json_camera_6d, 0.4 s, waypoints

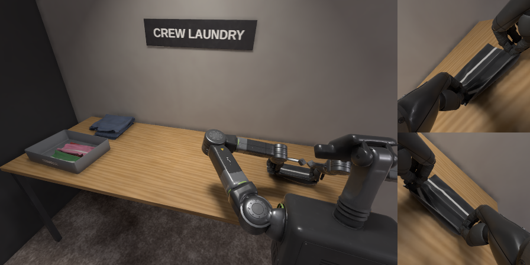R 591 246 945, -1 85 53, 18 -52 84, 0, tips 14 50 120, 17 56 126, 4 54 124, -13 49 122, -28 51 110. L 425 215 995, -1 85 52, -47 46 -75, 0, tips 14 -64 114, 22 -47 123, 4 -46 122, -13 -47 122, -27 -49 109. Base. Camera 733, 2 -87 -50
{"right": {"position": [0.591, 0.246, 0.945], "rotation": [-0.983, -0.104, 0.152, 0.184, -0.516, 0.837], "gripper": 0.000, "thumb": [0.014, 0.050, 0.120], "index": [0.017, 0.056, 0.126], "middle": [0.004, 0.054, 0.124], "ring": [-0.013, 0.049, 0.122], "little": [-0.028, 0.051, 0.110]}, "left": {"position": [0.425, 0.215, 0.995], "rotation": [0.882, 0.250, -0.400, -0.472, 0.457, -0.754], "gripper": 0.000, "thumb": [0.014, -0.064, 0.114], "index": [0.022, -0.047, 0.123], "middle": [0.004, -0.046, 0.122], "ring": [-0.013, -0.047, 0.122], "little": [-0.027, -0.049, 0.109]}, "base": [0.000, 0.000, 0.000]}

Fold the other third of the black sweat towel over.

{"right": {"position": [0.601, 0.222, 0.966], "rotation": [-0.986, -0.100, 0.130, 0.160, -0.423, 0.892], "gripper": 0.000, "thumb": [0.019, 0.070, 0.108], "index": [0.020, 0.036, 0.117], "middle": [0.005, 0.047, 0.121], "ring": [-0.013, 0.050, 0.122], "little": [-0.028, 0.051, 0.110]}, "left": {"position": [0.435, 0.194, 1.011], "rotation": [0.872, 0.258, -0.416, -0.487, 0.363, -0.794], "gripper": 0.000, "thumb": [0.018, -0.070, 0.110], "index": [0.020, -0.035, 0.118], "middle": [0.004, -0.043, 0.121], "ring": [-0.013, -0.047, 0.122], "little": [-0.027, -0.049, 0.109]}, "base": [0.000, 0.000, 0.000]}
